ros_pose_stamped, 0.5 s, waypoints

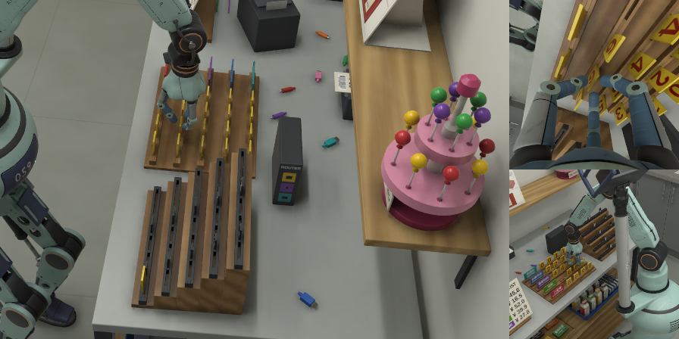R 358 216 900, 0 0 -100, 96 29 0, 23, tips 0 -19 147, 17 10 147, -18 10 147. Base. Camera 804 -989 2132, -14 67 -73, 94 32 11
pose: {position: {x: 0.3583, y: 0.2163, z: 0.9001}, orientation: {x: 0.595, y: 0.804, z: 0.002, w: 0.000}}
gripper: {position: 0.0233}
thumb: {thumb_x: 0.0000, thumb_y: -0.0191, thumb_z: 0.1469}
index: {index_x: 0.0167, index_y: 0.0100, index_z: 0.1470}
middle: {middle_x: -0.0178, middle_y: 0.0099, middle_z: 0.1467}
base: {forward: 0.0000, left: 0.0000, turn_left: 0.000}

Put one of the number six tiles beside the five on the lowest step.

pose: {position: {x: 0.3583, y: 0.2167, z: 0.8823}, orientation: {x: 0.595, y: 0.804, z: 0.002, w: 0.001}}
gripper: {position: 0.0000}
thumb: {thumb_x: 0.0000, thumb_y: -0.0080, thumb_z: 0.1470}
index: {index_x: 0.0079, index_y: 0.0049, index_z: 0.1471}
middle: {middle_x: -0.0091, middle_y: 0.0054, middle_z: 0.1469}
base: {forward: -0.0006, left: 0.0000, turn_left: 0.000}
